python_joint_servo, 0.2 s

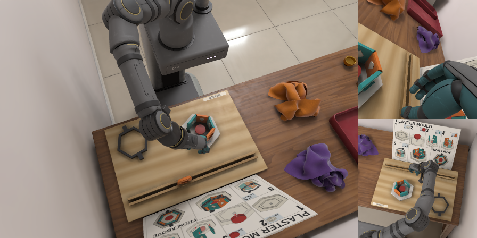R joints 63 59 63 80 -15 58 -77, 531 -97 134, 0 1 -100, 44 90 0, 22, tips 12 22 105, 18 56 105, 3 57 106. Torso joints 533. Base. Camera 729 -212 870, -39 12 -91, 32 95 -1
arm.servo_j([1.094, 1.028, 1.092, 1.399, -0.256, 1.019, -1.336])
arm.gripper.move(0.022)
arm.move_thumb(0.012, 0.022, 0.105)
arm.move_index(0.018, 0.056, 0.105)
arm.move_middle(0.003, 0.057, 0.106)
torso.move(0.533)
base.move(0.000, 0.000, 0.000)

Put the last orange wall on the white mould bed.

arm.servo_j([0.963, 1.100, 0.974, 1.135, -0.186, 1.078, -1.055])
arm.move_index(0.017, 0.056, 0.105)
